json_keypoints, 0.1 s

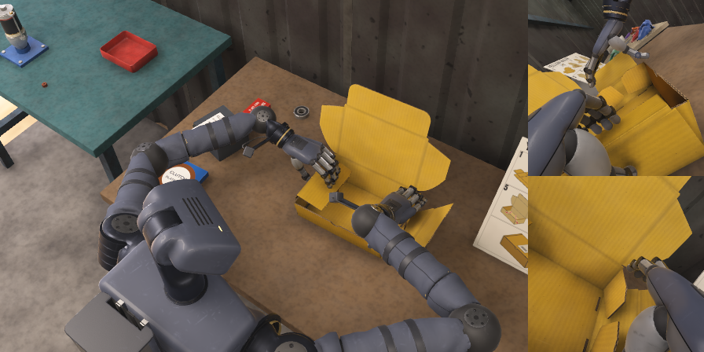R 563 -125 86, 17 3 -98, 99 -1 17, 96, tips 15 -36 107, 21 130 107, 4 130 108, -13 130 105, -30 124 85. L 575 98 66, 3 -48 -88, -5 87 -48, 56, tips 15 -11 124, 20 -82 125, 5 -81 126, -13 -83 122, -28 -85 109. Base. Camera -245 -552 1370, 44 46 -77, 64 -77 -9
{"right": {"points": [542.9, -129.0, 204.5, 506.3, -124.5, 76.5, 620.6, -125.5, 96.2], "thumb": [15.4, -36.0, 106.7], "index": [20.9, 130.0, 107.2], "middle": [3.8, 129.8, 108.0], "ring": [-12.6, 130.4, 104.8], "little": [-30.4, 124.1, 84.6]}, "left": {"points": [571.9, 155.9, 171.4, 573.0, 131.1, 48.0, 576.8, 64.7, 84.8], "thumb": [14.6, -10.8, 124.4], "index": [20.4, -82.2, 125.3], "middle": [4.5, -81.3, 125.6], "ring": [-12.5, -83.2, 121.7], "little": [-27.8, -85.1, 109.0]}, "base": [0.0, 0.0, 0.000]}

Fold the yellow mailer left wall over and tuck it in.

{"right": {"points": [544.3, -130.7, 202.3, 508.0, -125.9, 74.1, 622.3, -126.5, 94.3], "thumb": [15.3, -36.5, 106.3], "index": [20.8, 130.2, 107.1], "middle": [3.8, 129.9, 107.7], "ring": [-12.6, 130.7, 104.8], "little": [-30.3, 124.9, 82.9]}, "left": {"points": [572.1, 155.7, 171.4, 573.1, 131.0, 48.0, 576.9, 64.9, 84.4], "thumb": [14.8, -10.4, 124.3], "index": [20.1, -82.1, 125.3], "middle": [3.5, -81.3, 125.6], "ring": [-12.5, -83.4, 121.7], "little": [-27.8, -85.2, 109.0]}}
